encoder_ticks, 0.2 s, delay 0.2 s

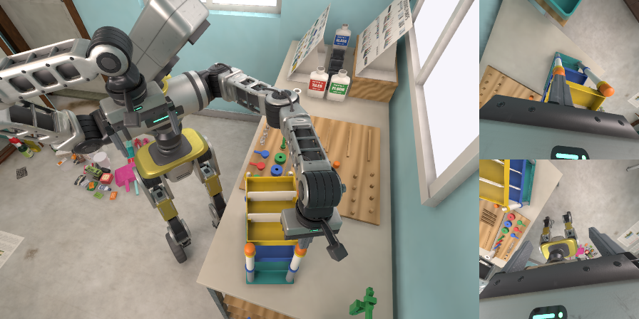R joints 156 26 -106 99 -30 98 -112, 281 -75 500, 0 0 -100, 0 -100 0, 110. L joints 103 9 -90 38 97 -98 4, 607 123 323, 6 -4 -100, -42 -91 1, 0. Torso joints 467. Base. Camera 737 -102 929, -54 30 -78, 52 85 -4
3824,2339,838,3169,1703,3163,777,110,3225,2156,1025,2481,3147,937,2096,0,467,0,0,2048

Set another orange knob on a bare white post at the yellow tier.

3824,2340,838,3170,1703,3162,777,110,3241,2263,1038,2647,3154,915,2157,40,467,0,0,2048
